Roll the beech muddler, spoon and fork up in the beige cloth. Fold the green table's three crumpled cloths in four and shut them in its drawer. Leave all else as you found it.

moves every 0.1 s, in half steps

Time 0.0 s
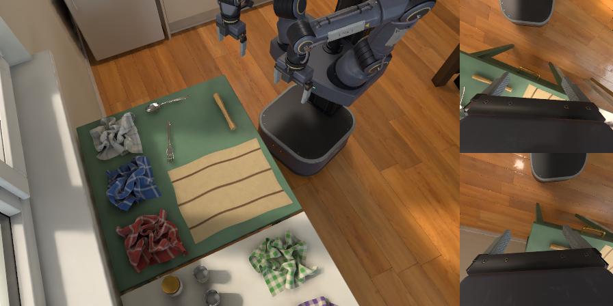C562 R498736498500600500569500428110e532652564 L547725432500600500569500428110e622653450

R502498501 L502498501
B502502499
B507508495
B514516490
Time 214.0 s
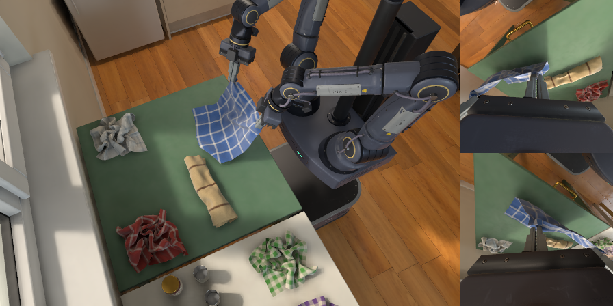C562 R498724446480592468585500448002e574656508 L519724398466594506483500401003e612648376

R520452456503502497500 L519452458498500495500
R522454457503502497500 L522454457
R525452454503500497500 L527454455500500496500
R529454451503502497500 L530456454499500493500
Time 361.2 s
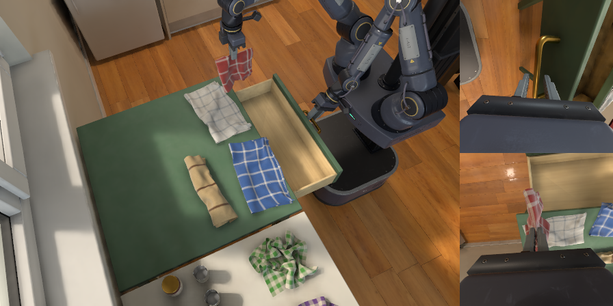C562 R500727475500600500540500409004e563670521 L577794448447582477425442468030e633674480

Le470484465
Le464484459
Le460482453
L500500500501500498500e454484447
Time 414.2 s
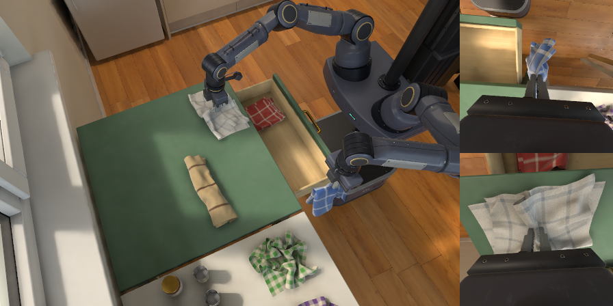C562 R482767446496600498544500410011e544701498 L578747354500600500540500408003e655696348

R501508503 L508548496498500499500
R501506503 L504546500494500498500
R502504501 L504542500
R502504501 L502536501496500499500
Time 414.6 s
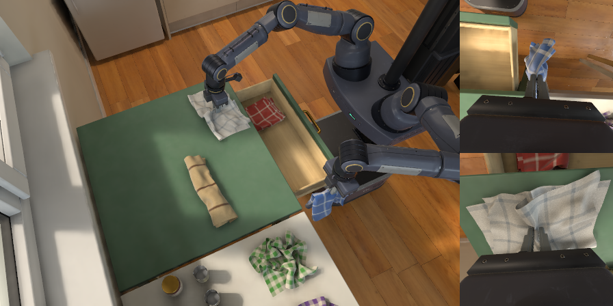C562 R482768446496600498544500410011e544701498 L579756353501600498540497408003e656700346

R502502501 L502530501496500499500
R501502503 L501520503496500499500
L501510503
hold
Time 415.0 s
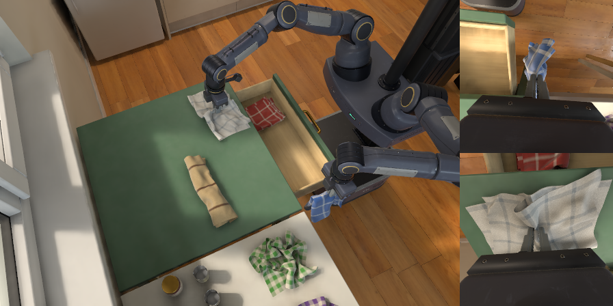C562 R482769446496600498544500410011e544702498 L579761353502600495540495408003e655701346

L502500501
hold
hold
hold
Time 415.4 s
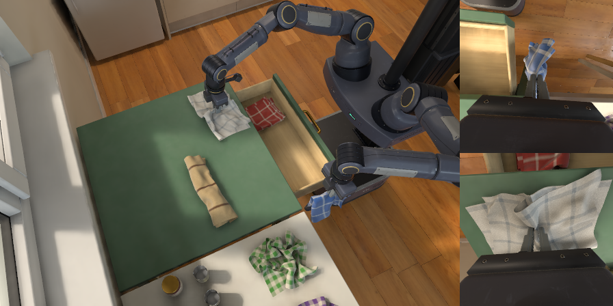C562 R482769446496600498544500410011e544702498 L579762353502600495539495408003e655702346

hold
hold
hold
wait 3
L500500506
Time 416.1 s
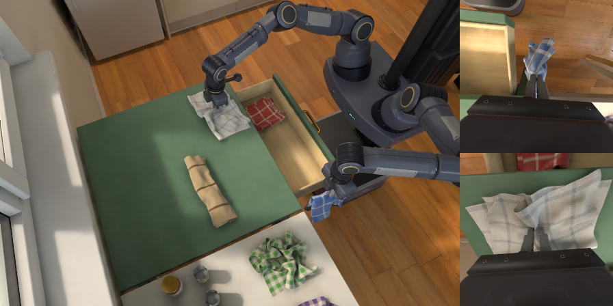C562 R482769446496600498544500410011e544702498 L579762353502600495539495408003e655702346

L497502507
L495508513498500499500
L492514521496498499500
L490518528494498500500
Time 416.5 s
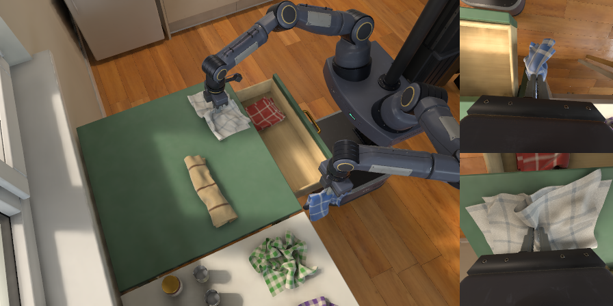C562 R482769446496600498544500410011e544702498 L577764356503600494540494409003e653702346

L487520529494500500500
L486520533494500498500
L485520535494500498500
L487518536493500497500
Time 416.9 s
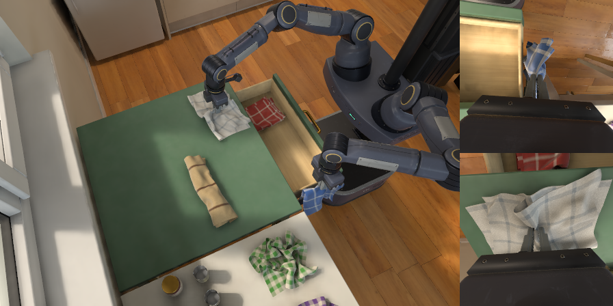C562 R482769446496600498544500410011e544702498 L574769363504599489540488409003e647703346

L486518537491500497500e457512507
L485516539491500497500
L486516537491500497500
L484514537489500496500
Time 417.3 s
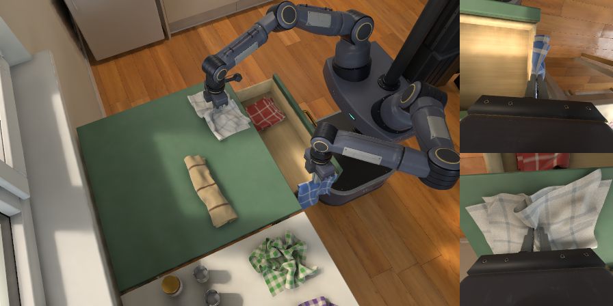C562 R482769446496600498544500410011e544702498 L570773371507598482540481410003e638704348

L486516537489500496500
L486516537489500496500
L487518536489500496500
L486518537489500496500
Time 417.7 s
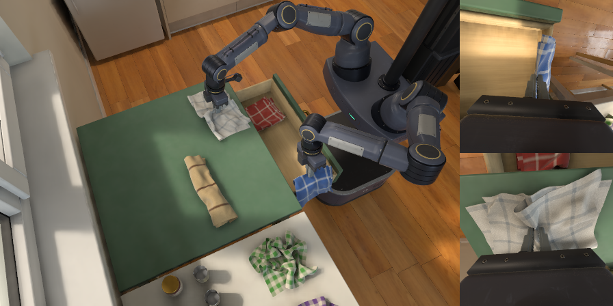C562 R482769446496600498544500410011e544702498 L567776378510596475539473412002e627705352

L487520536489500496500
L487520536489500496500e446520525
L486522533489500496500
L488524532491500497500
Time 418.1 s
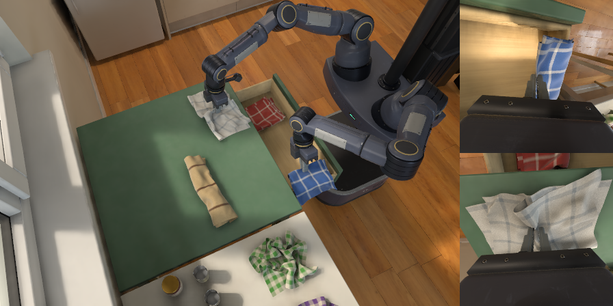C562 R482769446496600498544500410011e544701498 L564781385514593467538464415003e616708357

R502500501 L488526532491500497500
L490528533491500497500
L489528530491500497500
L489528530491500497500
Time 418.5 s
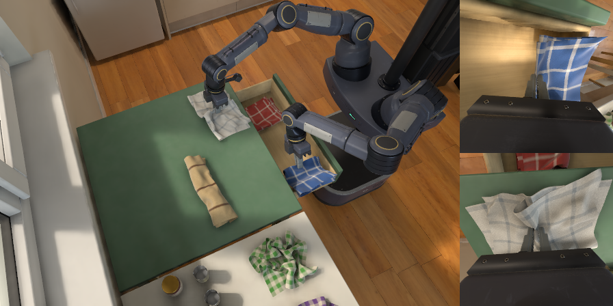C562 R482769446496600498544500410011e544701498 L560788392517590460536456418002e606712363

L488528532493500497500
L490528533493500497500
L488528532491500497500
L487524534
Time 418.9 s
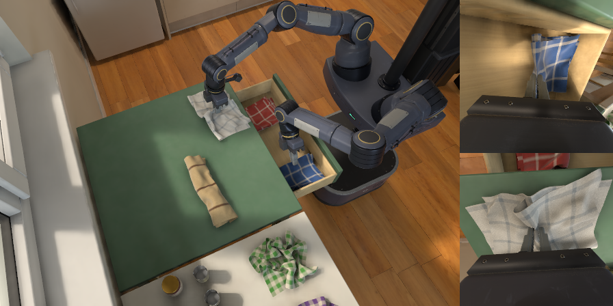C562 R482769446496600498544500410011e544701498 L557795399520587454535450420002e597717371

L487518536496500499500
L486514537e473500539
L487510542e474496542
L484506543
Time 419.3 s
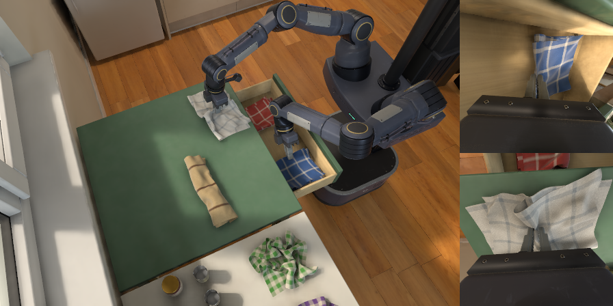C562 R482769446496600498544500410011e544702498 L554797407520586454535449421002e591718379

L484504543
L484502543
L484500543
L484500543
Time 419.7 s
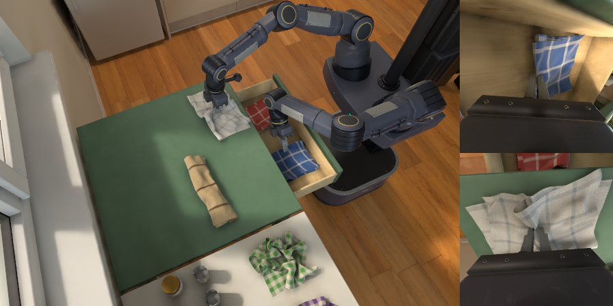C562 R482769446496600498544500410011e544702498 L550798416520586454535449421003e586720387

L484500543502500501500
L484500543
L484500543501500503500
L484500543
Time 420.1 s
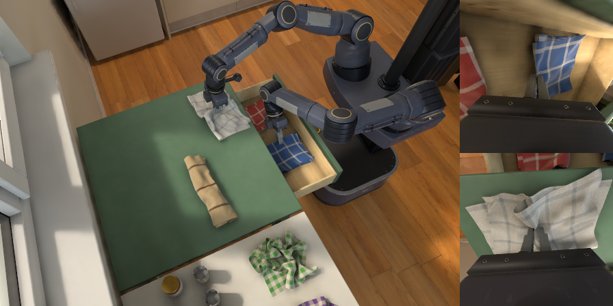C562 R482769446496600498544500410011e544702498 L546798425520587454535450421003e583721395

L485500541504502501500
L485498541
L485498539
L489500536501500503500
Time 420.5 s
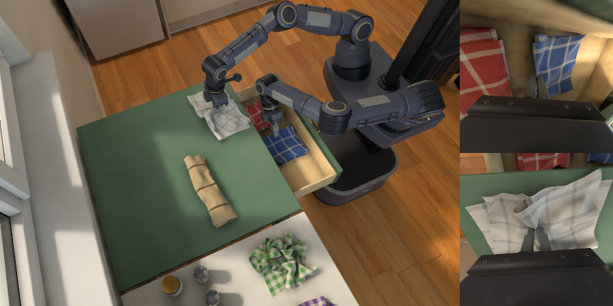C562 R482769446496600498544500410011e544702498 L542798434519588456535452420003e580723403

L491500529e494512523
L493500519502500501500
L497498509
L500498504
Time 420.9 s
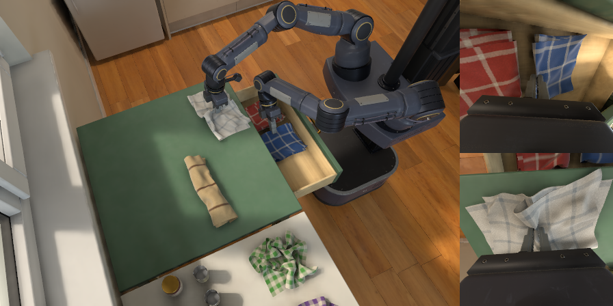C562 R482769446497600498544500410011e544702498 L540798437519588457535453419003e579724406

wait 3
L502500501
hold
L502502501
L502502501502498501500
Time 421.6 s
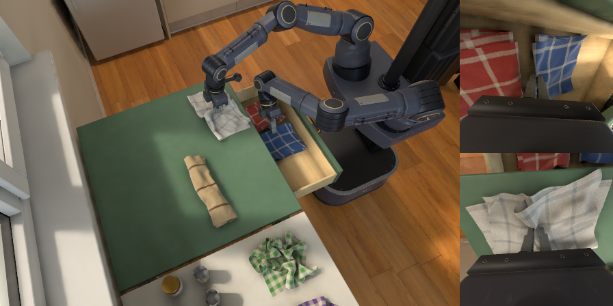C562 R482769446497600498544500410011e544702498 L540799438519588457535453419003e579724407

hold
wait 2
L503500499500500500515
L503500499500500500512
hold
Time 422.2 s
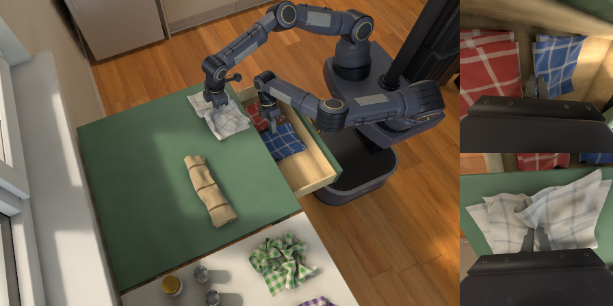C562 R482769446497600498544500410011e544702498 L540799438519588457536453419004e579725406

hold
hold
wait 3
L502498501502500501500
L501498503504500501500
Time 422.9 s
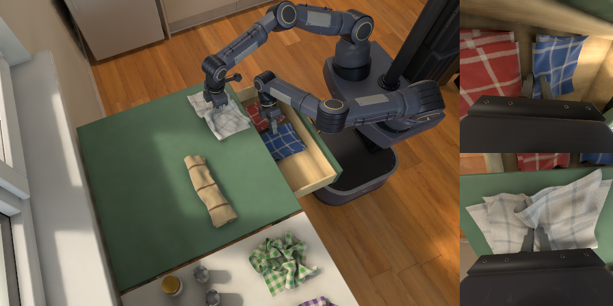C562 R482769446497600498544500410011e544702498 L541799438519589458536454419015e579725406

L500498504507502505500
L500498506511502506500
L497498507515500506500
L497498507517500506500
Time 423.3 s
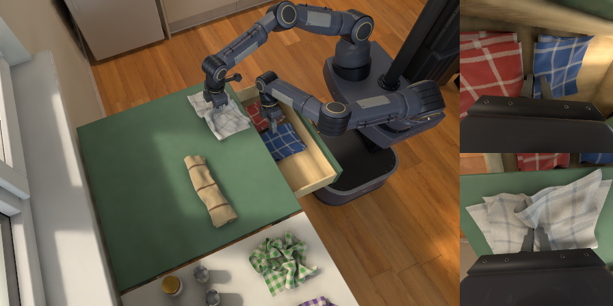C562 R482769446497600498544500410011e544702498 L540799439515592464537461416015e580724403

L498500510521500508500
L498500512521500508500
L498498512520500510500
L498496510520500510500
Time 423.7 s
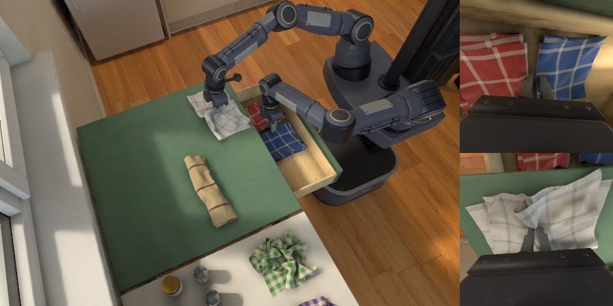C562 R482769446497600498544500410011e544702498 L539799442508598479539478411015e582724396

L497490509519500507500
L497482509515500506500
L499474508511500504500
L500470504509500503500
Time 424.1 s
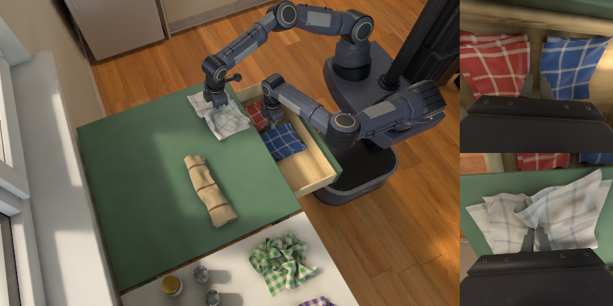C562 R482769446497600498544500410011e544702498 L538796444505599489539488409015e584723390

L502470501507500503500
L503472497506500502500
L505474493504500501500
L506474489504500501505e509498482
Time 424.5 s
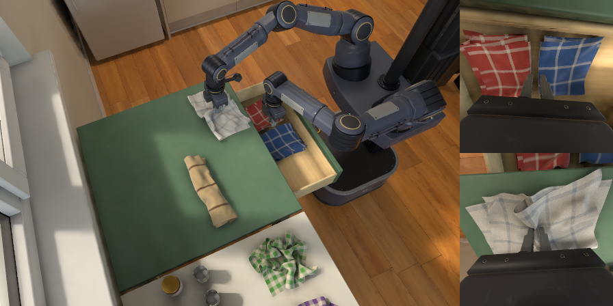C562 R482769446497600498544500410011e544702498 L538790443503600493540493408015e586720387

L507474488504500501500
L508474484504500501500
L511474483
L512476479502500501500
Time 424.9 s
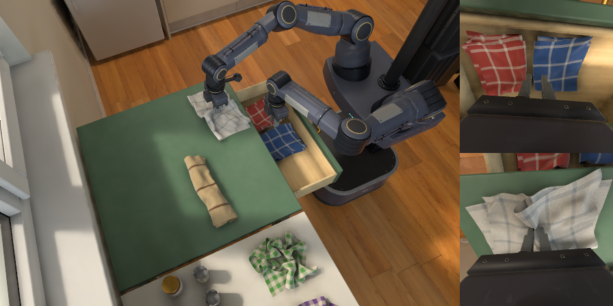C562 R482769446497600498544500410011e544702498 L540784439502600496540496408020e589718383

L511480481
L511486483
L509490488
L505492491
